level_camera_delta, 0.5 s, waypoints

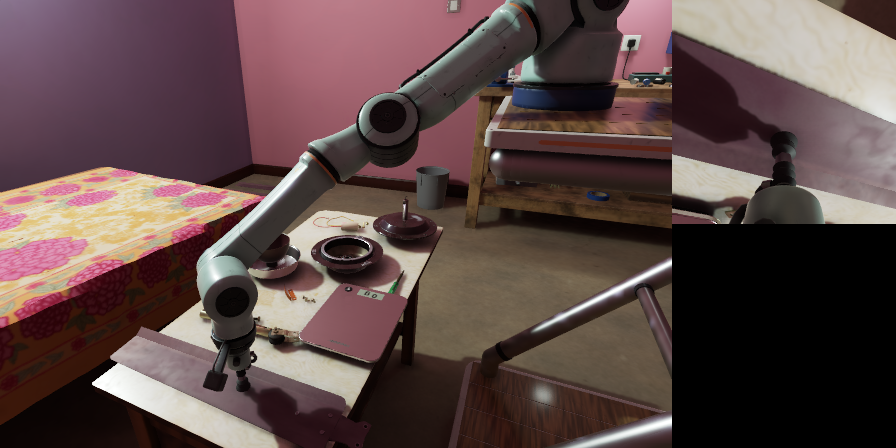R -174 522 497, 0 100 0, -99 0 -17, 0. Camera 525, -1 40 91, 100 3 0

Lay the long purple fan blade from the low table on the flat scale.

R500450499500500500500
